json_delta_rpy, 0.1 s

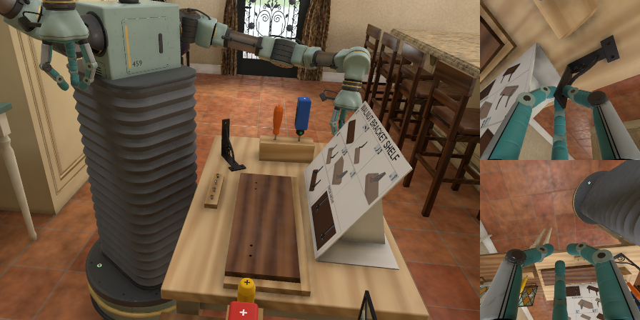R 300 -335 360, 0 0 -100, 0 100 0, 25, tips 0 -20 147, 18 10 147, -18 10 147. L 639 357 128, 8 -22 -97, -53 82 -22, 7, tips 0 13 147, 9 -6 147, -9 -6 147. Base. Camera 1072 -674 589, -57 68 -47, 75 66 4

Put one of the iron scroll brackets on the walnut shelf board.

{"left": {"position": {"x": -2.1, "y": 4.9, "z": 6.1}, "rotation": {"roll": 1.5, "pitch": 0.8, "yaw": 0.0}, "grip": 0.00, "index": {"index_x": -1.3, "index_y": 0.9, "index_z": -0.2}, "middle": {"middle_x": 1.3, "middle_y": 0.9, "middle_z": -0.2}}}
